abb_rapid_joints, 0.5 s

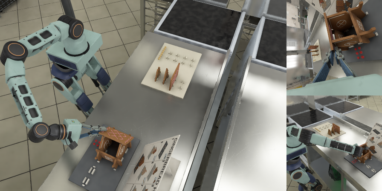R joints 96 71 57 73 -1 71 136, 428 -394 128, 55 60 -59, 1 -70 -71, 7. Torso joints 384. Base. Camera 804 -742 1092, -24 52 -82, 91 42 0
MoveAbsJ [96.0,70.5,57.4,72.7,-1.4,71.4,136.3], vmax, fine, tool0;
g_MoveTo 6.6;
Set_torso [383.7];
Set_base [0.0,0.0,0.0];

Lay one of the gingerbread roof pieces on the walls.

MoveAbsJ [96.0,70.6,57.4,72.7,-1.3,71.3,136.2], vmax, fine, tool0;
g_MoveTo 27.8;
Set_base [-0.2,-0.2,0.0];
